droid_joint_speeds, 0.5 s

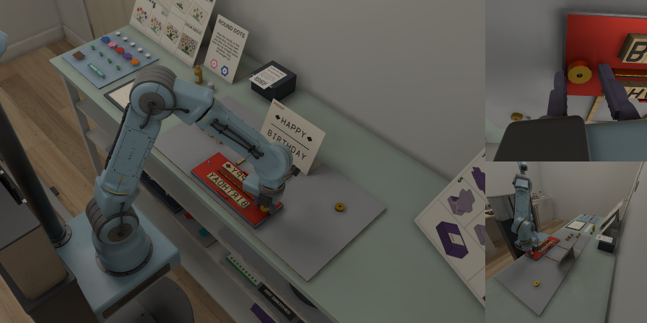R joints 13 20 -32 115 -1 56 97, 393 -266 47, 0 -1 -100, -26 97 -1, 36. Torso joints 343. Camera -190 -774 1087, 46 49 -74, 73 -68 0

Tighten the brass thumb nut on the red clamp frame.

[0.32, -0.06, 0.50, 0.00, -0.22, -0.03, -1.87, 0.50, 0.000]
